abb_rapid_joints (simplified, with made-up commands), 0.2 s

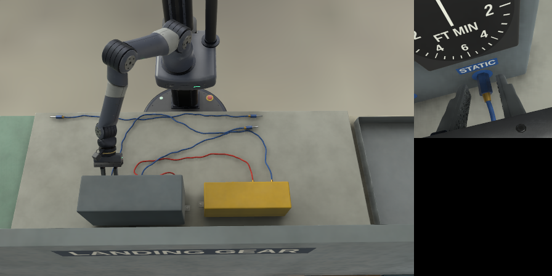R joints 35 63 81 106 28 47, 631 -276 58, 77 1 -64, 1 -100 0, 36. Torso joints 595. Base. Camera 1144 110 1547, -43 1 -90, 1 100 1
MoveAbsJ [34.9,63.3,80.7,106.1,27.8,47.5], v10, fine, tool0;
g_MoveTo 36.4;
Set_torso [595.0];
Set_base [0.0,0.0,0.0];

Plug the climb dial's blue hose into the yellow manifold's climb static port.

MoveAbsJ [35.0,57.5,87.5,105.9,27.5,47.4], v200, fine, tool0;
